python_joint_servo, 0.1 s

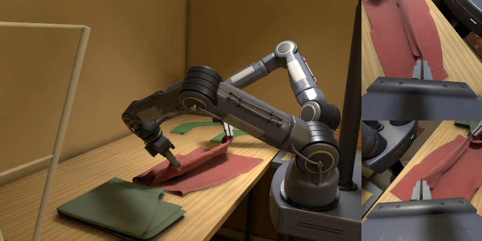R joints 43 38 32 93 -2 81 -126, 393 -232 107, -36 65 -67, 87 49 0, 4. L joints 16 56 32 73 -13 79 -112, 496 92 78, -40 -48 -78, -77 64 0, 4. Torso joints 452. Base. Camera 50 1183 507, 36 -91 -23, -93 -37 3
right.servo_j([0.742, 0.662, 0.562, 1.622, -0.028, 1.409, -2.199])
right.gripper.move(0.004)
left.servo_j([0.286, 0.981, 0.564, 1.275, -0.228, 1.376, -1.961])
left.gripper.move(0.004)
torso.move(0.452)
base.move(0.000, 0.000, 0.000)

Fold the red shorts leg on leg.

right.servo_j([0.766, 0.643, 0.555, 1.687, -0.028, 1.359, -2.205])
right.gripper.move(0.000)
left.servo_j([0.301, 0.960, 0.560, 1.334, -0.227, 1.327, -1.946])
left.gripper.move(0.000)
